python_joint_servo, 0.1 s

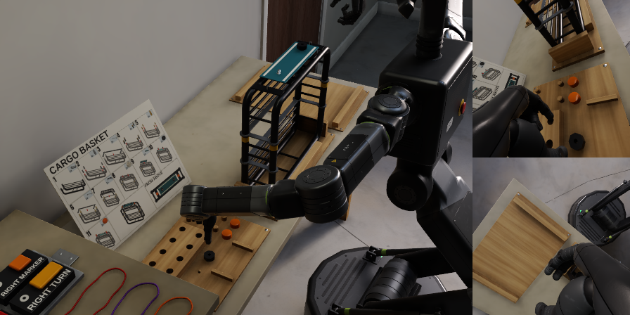R joints 135 72 -101 115 -76 98 37, 430 -346 393, 79 8 -61, -61 -6 -79, 41, tips 15 19 124, 24 75 125, 6 75 125, -10 40 66, -21 39 60. L joints 98 92 -114 82 133 -62 -88, 355 525 103, 0 0 -100, -50 87 0, 28, tips 15 -17 125, 15 -76 125, 7 -43 74, -10 -41 66, -21 -40 59. Torso joints 243. Base. Camera -310 1408 1180, 44 -67 -60, -83 -55 0
right.servo_j([2.360, 1.259, -1.758, 1.999, -1.333, 1.708, 0.652])
right.gripper.move(0.041)
right.move_thumb(0.015, 0.019, 0.124)
right.move_index(0.024, 0.075, 0.125)
right.move_middle(0.006, 0.075, 0.125)
right.move_ring(-0.010, 0.040, 0.066)
right.move_little(-0.021, 0.039, 0.060)
left.servo_j([1.713, 1.607, -1.987, 1.431, 2.320, -1.090, -1.531])
left.gripper.move(0.028)
left.move_thumb(0.015, -0.017, 0.125)
left.move_index(0.015, -0.076, 0.125)
left.move_middle(0.007, -0.043, 0.074)
left.move_ring(-0.010, -0.041, 0.066)
left.move_little(-0.021, -0.040, 0.059)
torso.move(0.243)
base.move(0.000, 0.000, 0.000)

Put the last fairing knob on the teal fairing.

right.gripper.move(0.042)
right.move_thumb(0.015, 0.018, 0.125)
right.move_index(0.024, 0.075, 0.126)
right.move_middle(0.006, 0.076, 0.125)
right.move_ring(-0.010, 0.041, 0.066)
left.servo_j([1.641, 1.551, -2.040, 1.362, 2.420, -1.030, -1.656])
left.move_middle(0.007, -0.044, 0.073)
left.move_ring(-0.010, -0.040, 0.066)
left.move_little(-0.022, -0.040, 0.058)
